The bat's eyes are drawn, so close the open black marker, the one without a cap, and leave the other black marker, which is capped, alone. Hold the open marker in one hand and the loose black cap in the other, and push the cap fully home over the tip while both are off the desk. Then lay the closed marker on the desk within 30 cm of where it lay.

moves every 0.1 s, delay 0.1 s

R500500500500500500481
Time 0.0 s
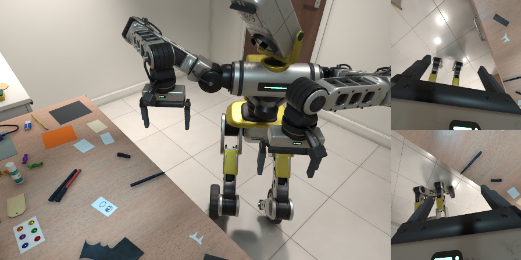C537 R477612404500600500400500509110e450562471 L553615360500600500400500509110e618572390

R498503499500503500500
R495507498500506500477
R491513497500513500500
R486521496500520500484
R482526494500525500500
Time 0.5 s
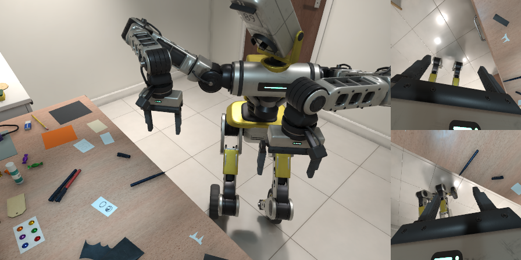C537 R473618403500600500404500528059e449563471 L553615360500600500400500509110e618572390

R481528493500527500485
R480528493500528500500
R480528493500528500496
R481529494500527501500
R482529494499526501500
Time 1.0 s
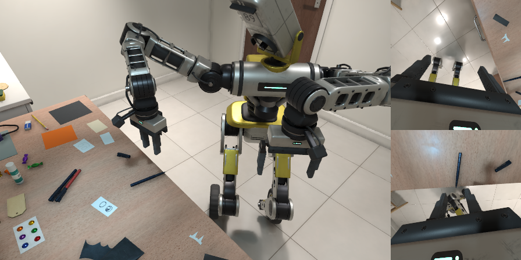C537 R462633399500600501432500573040e447566468 L553615360500600500400500509110e618572390

R485529495499521500500
R490528496500514500500
R494524498500507500500
R498517500
R500509500
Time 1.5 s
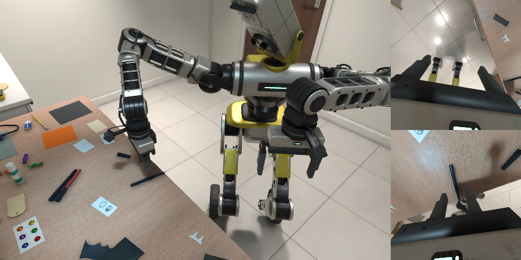C537 R457647398500600500451500587040e445570465 L553615360500600500400500509110e618572390

R501503500500500501500
hold
R500499500
hold
hold
R498503499500500500496
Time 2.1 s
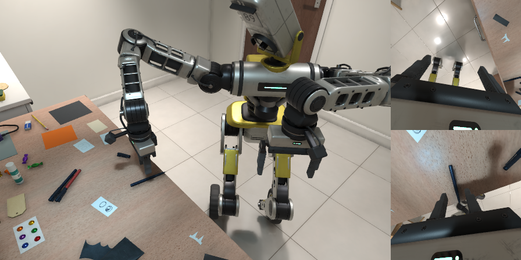C537 R457648398500600500451500587040e445570465 L553615360500600500400500509110e618572390

R495507497500500500492
R492513495
R490518494e498506491
R488521493e498507490
R488520493e497508491
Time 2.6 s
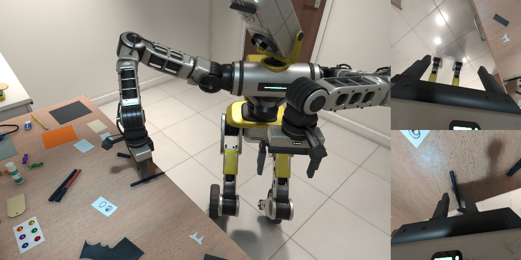C537 R453654395500600501451499587032e444573461 L553616360500600500400500509110e618572390

R491517495e497509493
R494513497e498507495
R497508498e500502496
R499504499
hold
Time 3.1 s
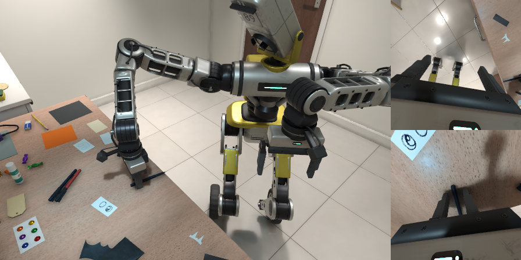C537 R450662393500600500451499587032e444576458 L553616360500600500400500509110e618572390

hold
R500500500500500500468
hold
hold
hold
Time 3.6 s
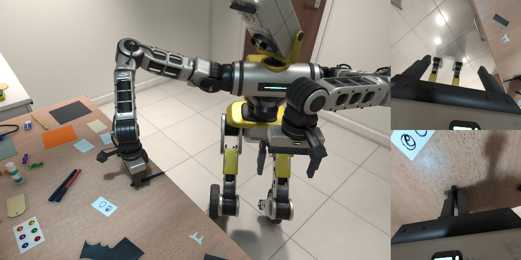C537 R450662393500600500451500587009e444576458 L553615360500600500400500509110e618572390

R500499500 L499500500500500501484
R500495500 L494501503501501503500
R501489500 L487502506502502507480
R505481498499498498500 L476504510503503514500
R512474495497495497500 L467505514504504520487
R523472491495490494500 L462506517505505523500
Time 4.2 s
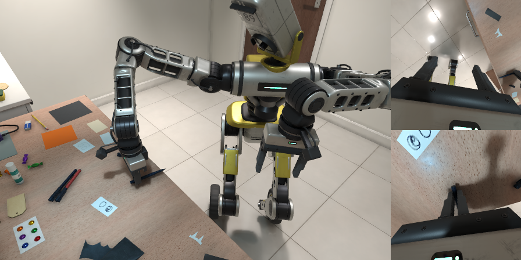C537 R451655393501600499449502586009e444574461 L545617363484599504402484512069e620576388

R534472486493485491500 L460505518506506524487
R541473483491481489500 L460505518506506525500
R545473482490480488500 L460504518505506525488
R546473482490480487500 L460503518505506525500
R546472483490480487500 L460503518506505524497
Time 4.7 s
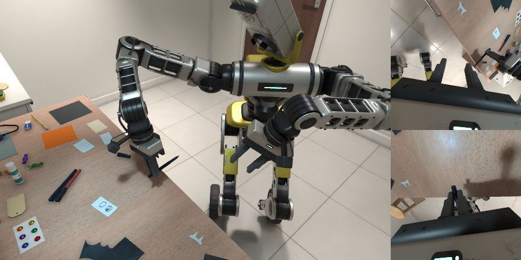C537 R472640384522597487427525564009e444575460 L523619373443581517421441518044e622592384

R544473484490480487500 L463503517505505523500e495534498
R541475485490481488500 L466502516504505522500e493533500
R531481488493486491500 L475501512504504517500e494527501
R519488492495492495500 L484501508503502511500
R509495496497496497500 L492501504501501505500
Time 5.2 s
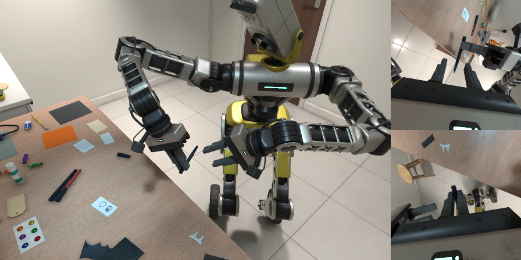C537 R493627377545588483418548532009e445572454 L506620381420553529450415517041e618607384

hold
hold
hold
L497502501500500500489
L493505503500500500488
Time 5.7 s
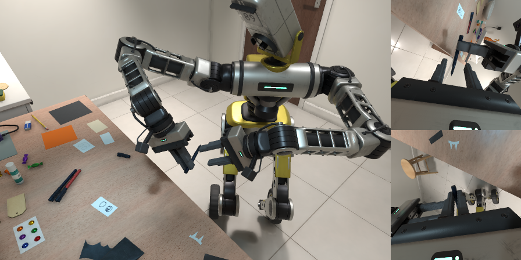C537 R494627376547587483419550530009e445573454 L504621382419550530453413517030e617608384

L487509505
L482511506
L483511506
L486509505499500500500
L491506503
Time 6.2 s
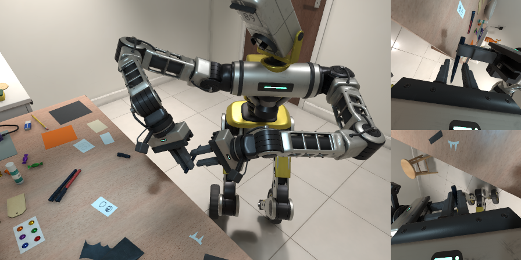C537 R494627376547587483419550530009e445573454 L496626385419550530453414518029e610610385

L495503502
hold
hold
L500500500500499500472
hold
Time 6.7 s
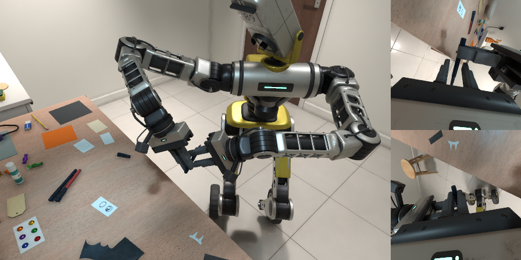C537 R494627376547587483419550530009e445573454 L495627386419550529453414518011e609610385

hold
hold
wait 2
R500500500500500500531
hold
hold
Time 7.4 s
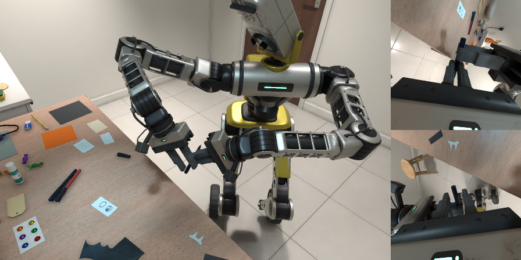C537 R494627376547587483419550530040e445573454 L495627386419550529453414518009e609610385

hold
R498497501
R496492502
R490487505501502500500
R483484509502505501500
R475488515504511502500
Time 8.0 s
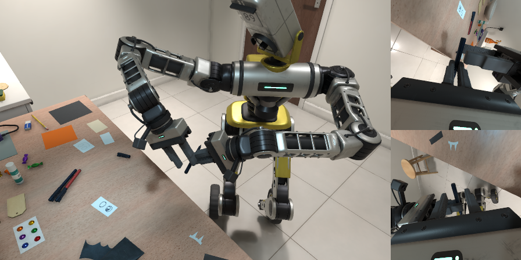C537 R491622378546587482419549532040e444573458 L495627386419550529453414518009e609610385

R469499522506518503500
R467508525508522503500
R468513526509523503500
R470514526509523504500
R473512523508521504500e496578498
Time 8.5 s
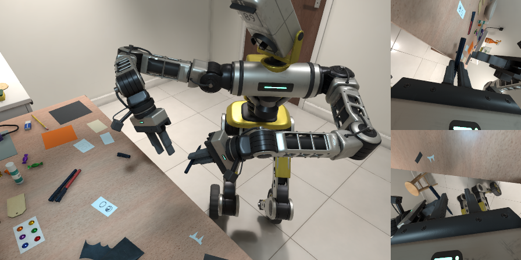C537 R474624390534591479435540565040e438597470 L495627386419550529453414518009e609610385

R475512520507519504500e503564494
R473513523508520504500e506543502
R468514527509524504500e506529512
R465515530510526505500e505519519
R465514530510525505500e503506525
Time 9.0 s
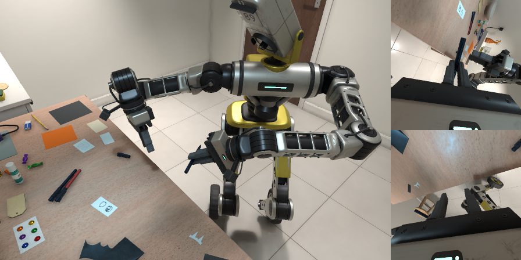C537 R458631403520596481466525590040e441621473 L495627386419550529453414518009e609610385

R466513530509525505500e503497529
R466514530509526505500e503492530
R465515531510526505500e504492530
R465515530510526504500e504493524
R469516528509524504500e505496521
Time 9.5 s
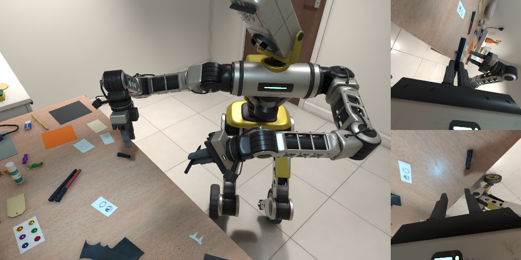C537 R439638420505600492512507599040e443619488 L495627386419550529453414518009e609610385

R477520521506517504500e505500515
R485522513504511503500
R493518507
R498512502
R500506500
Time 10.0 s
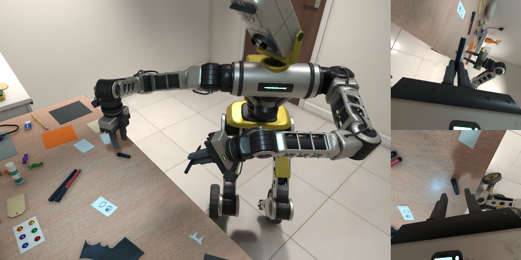C537 R430648428500600500535500594040e445620494 L495627386419550529453414518009e609610385

R500502500500500500500
hold
hold
R500504499500500500494
R500510499500500500492
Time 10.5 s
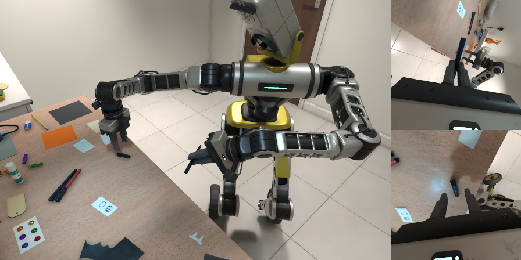C537 R430650428500600500535500594034e446620494 L495627386419550529453414518009e609610385

R499517500
R498523499500501500500
R498522499
R498517499
R499511500
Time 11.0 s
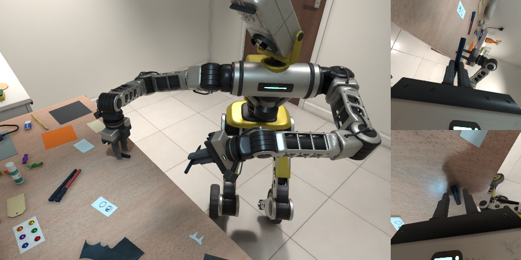C537 R429660428500600500535500594032e447622495 L495627386419550529453414518009e609610385

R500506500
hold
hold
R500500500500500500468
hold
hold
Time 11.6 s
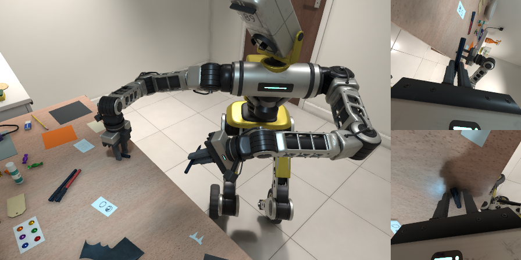C537 R429662428500600500535500594015e447622496 L495627386419550529453414518009e609610385

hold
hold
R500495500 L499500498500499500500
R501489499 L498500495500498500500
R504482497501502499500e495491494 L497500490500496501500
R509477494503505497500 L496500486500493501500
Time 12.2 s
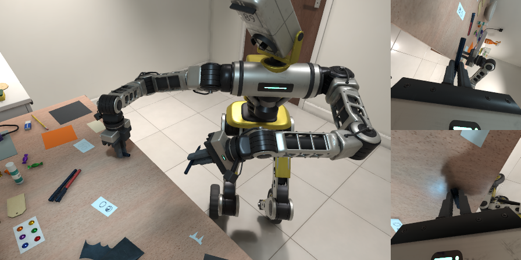C537 R430659427500600500536500593015e446621495 L494627384418550527453414517009e609610385

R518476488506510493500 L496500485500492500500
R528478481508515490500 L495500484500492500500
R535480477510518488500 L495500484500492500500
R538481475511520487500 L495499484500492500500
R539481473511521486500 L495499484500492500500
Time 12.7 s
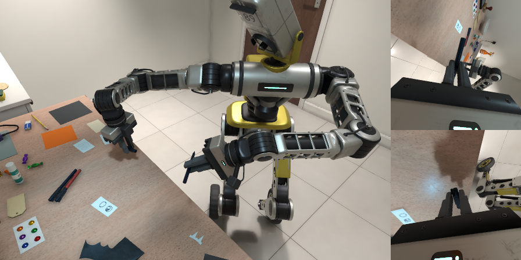C537 R443646418518598512556480580016e440609479 L492627375415550515451413509009e608607385

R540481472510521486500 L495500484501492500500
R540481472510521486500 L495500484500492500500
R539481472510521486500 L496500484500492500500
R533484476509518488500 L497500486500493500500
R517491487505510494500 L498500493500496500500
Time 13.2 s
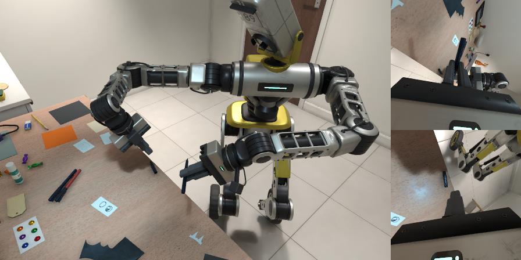C537 R465636403548586519573450547000e439596464 L489627367413550502450413501009e606605385

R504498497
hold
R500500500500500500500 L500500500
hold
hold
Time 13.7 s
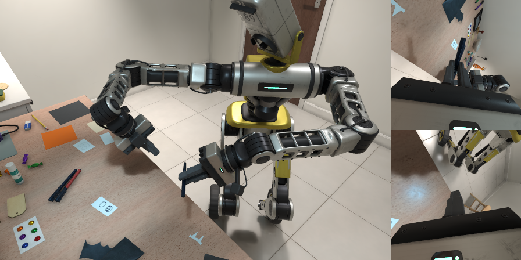C537 R467634401551584518574446541000e439595463 L489627365413550500450413501009e605604385

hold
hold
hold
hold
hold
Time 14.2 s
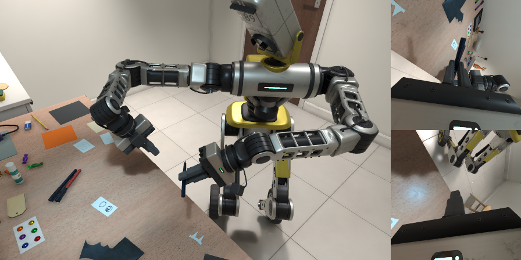C537 R467635401551584518574446541000e439595463 L489627366413550500450413501009e605604385

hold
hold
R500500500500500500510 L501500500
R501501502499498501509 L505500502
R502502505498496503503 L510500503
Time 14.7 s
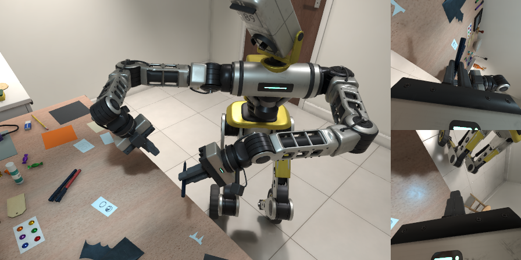C537 R467635401551584518574446542010e439596463 L489627366413550500450413501009e606604385

R504503508496493506500 L518499506
R505505511494491508507 L525498509
R506506513493489508500 L529498510
R506506514493488509506 L530499511
R506506514493488509500 L531498511
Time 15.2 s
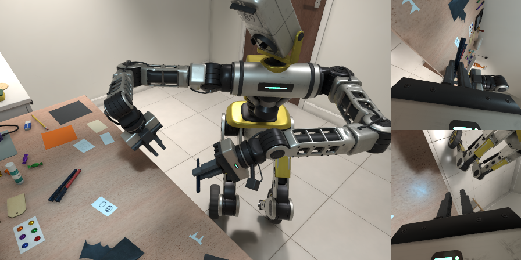C537 R470637407537592517571461558027e438600469 L501626370413550500450413501009e622602383

R506506514493488509506 L531498511
R506506513493488509500 L530499511
R506505513493488509506 L530499511
R506505513493488509500 L531498511
R507505513494488509500 L530498511
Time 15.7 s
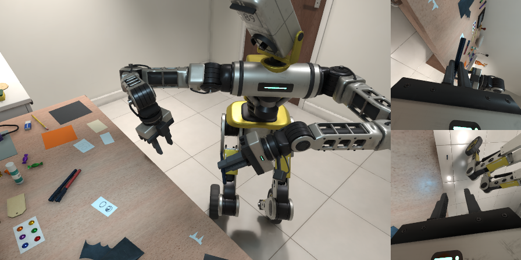C537 R473640414516598509561482578039e439606475 L518625376413550500450413501009e640600385

R507505513494489509500 L529498510e529496508
R506505511494490508500 L527499510
R504504508495492506500 L520499508
R502502505497495504500 L512500504
R501501503 L506500502
